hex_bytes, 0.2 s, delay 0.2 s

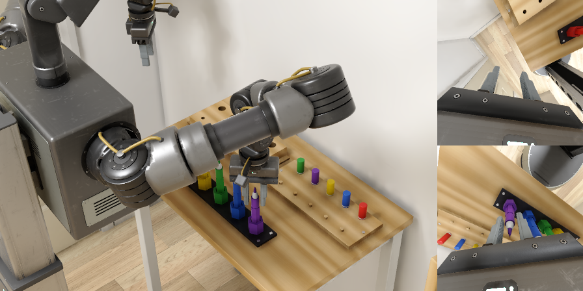R 31 1205 1257, 0 100 0, -99 0 13, 28. L -248 1085 1720, 1 100 0, -11 0 -99, 45. Base. Camera 1316, -3 64 77, 100 5 0

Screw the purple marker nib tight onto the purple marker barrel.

7FF8017FC80080228EBE780080080080080080097C800800800
